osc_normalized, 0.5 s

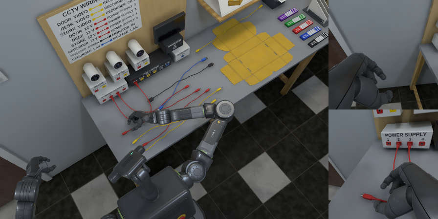R 509 -112 848, 1 71 -70, 100 -1 0, 16, tips 14 25 125, 15 68 125, 6 43 74, -10 40 66, -21 39 59. L 465 299 1054, 12 -46 -88, -97 -24 0, 14, tips 15 -26 124, 15 -68 126, 6 -44 74, -10 -40 66, -22 -39 59. Base. Camera -120 43 2246, 39 -23 -89, -56 -83 -3

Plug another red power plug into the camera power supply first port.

[0.022, 0.145, -0.087, -0.087, 0.006, -0.018, 0.67, 0.000, 0.000, 0.000, 0.000, 0.000, 0.000, 0.000, 0.000, 0.000, 0.000, 0.000, 0.000, 0.000, 0.000, 0.000, 0.000, -0.002, 0.001, 0.000, 0.000, 0.000, 0.72, 0.000, 0.000, 0.000, 0.000, 0.000, 0.000, 0.000, 0.000, 0.000, 0.000, 0.000, 0.000, 0.000, 0.000, 0.000, 0.000, 0.000, 0.000]
